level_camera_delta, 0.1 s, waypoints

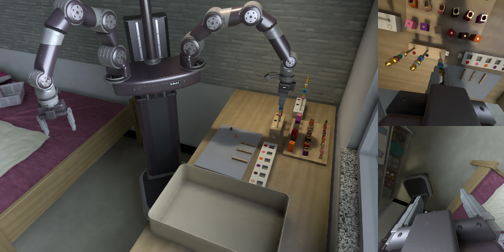R -555 651 900, 0 100 0, -97 0 -26, 94. L 437 743 1192, 0 100 0, -42 0 -91, 12. Base. Camera 951, -3 59 81, 100 4 0

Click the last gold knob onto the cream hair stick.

R500500500500500500500 L501500502500500500488 B500500500
